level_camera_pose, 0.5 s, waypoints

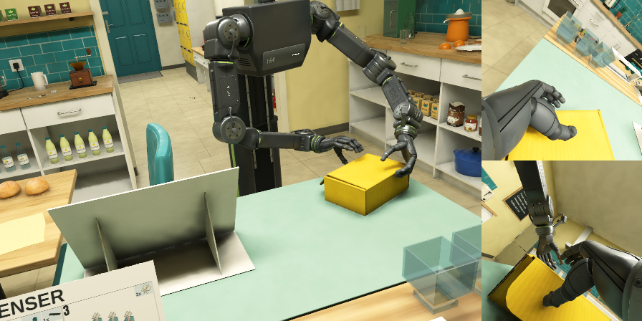R 318 543 1224, 57 57 -59, 39 -82 -41, 69, tips 12 -2 105, 18 80 106, 3 79 105, -11 80 102, -23 81 89. L 398 526 1093, -85 37 -38, -53 -50 69, 45, tips 13 -10 105, 18 -68 105, 4 -68 105, -10 -69 102, -22 -71 92. Base. Camera 636, -4 39 92, 99 11 0
R580636556557557441539418459069t500500500i500500500m500500500r500500500l500500500 L599631523415537462447450569045t500500500i500500500m500500500r500500500l500500500 B500500500

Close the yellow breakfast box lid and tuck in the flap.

R577623558550569448548428450081t501485496i500509499m501510500r500510500l500507496 L599632523415537462447450568045r499500500l499502500
